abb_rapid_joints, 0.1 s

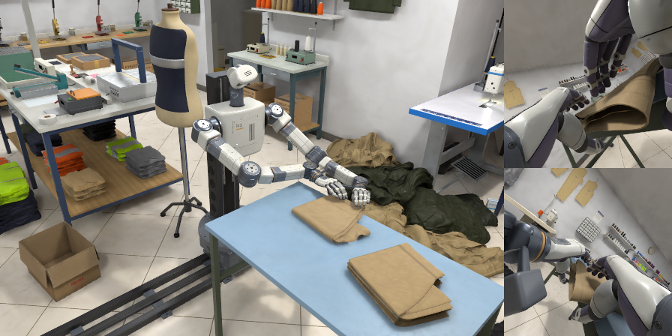R joints 66 -10 -91 68 -15 -82 95, 662 164 719, 70 -4 -71, 71 -4 70, 81, tips 15 -1 124, 21 95 125, 4 95 125, -13 95 121, -28 94 107. L joints 45 24 -26 50 137 -45 -100, 762 175 715, 59 -64 -49, -33 36 -87, 80, tips 15 1 124, 21 -94 126, 4 -94 125, -13 -95 121, -28 -96 107. Torso joints 458. Base. Camera 1748 -1102 1725, -73 51 -46, 58 82 0
T_ROB_R: MoveAbsJ [66.3,-9.6,-91.2,68.3,-15.3,-81.7,94.6], vmax, fine, tool0;
T_ROB_R: g_MoveTo 80.6;
T_ROB_R: Set_thumb [14.9,-1.0,124.3];
T_ROB_R: Set_index [20.7,94.6,125.3];
T_ROB_R: Set_middle [4.2,94.6,125.1];
T_ROB_R: Set_ring [-12.7,95.3,121.5];
T_ROB_R: Set_little [-27.6,94.1,107.4];
T_ROB_L: MoveAbsJ [44.6,23.7,-26.1,50.3,136.7,-45.3,-100.0], vmax, fine, tool0;
T_ROB_L: g_MoveTo 79.7;
T_ROB_L: Set_thumb [15.2,0.7,124.4];
T_ROB_L: Set_index [21.0,-93.8,125.7];
T_ROB_L: Set_middle [3.8,-94.1,125.4];
T_ROB_L: Set_ring [-12.6,-94.9,121.3];
T_ROB_L: Set_little [-27.6,-95.8,106.7];
Set_torso [457.6];
Set_base [0.0,0.0,0.0];

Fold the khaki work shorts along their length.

T_ROB_R: MoveAbsJ [66.8,-10.1,-91.0,65.5,-15.1,-79.2,95.0], vmax, fine, tool0;
T_ROB_R: g_MoveTo 80.3;
T_ROB_R: Set_thumb [15.2,-0.7,123.9];
T_ROB_R: Set_index [20.6,94.7,125.3];
T_ROB_R: Set_middle [4.1,94.4,125.0];
T_ROB_R: Set_ring [-12.8,95.1,121.5];
T_ROB_R: Set_little [-28.0,96.1,107.2];
T_ROB_L: MoveAbsJ [45.9,21.5,-25.9,47.9,136.3,-44.9,-101.3], vmax, fine, tool0;
T_ROB_L: g_MoveTo 79.5;
T_ROB_L: Set_thumb [15.2,0.7,124.5];
T_ROB_L: Set_index [21.0,-93.8,125.5];
T_ROB_L: Set_middle [3.9,-94.2,125.3];
T_ROB_L: Set_little [-27.7,-95.7,106.9];
Set_base [-0.1,0.1,0.0];
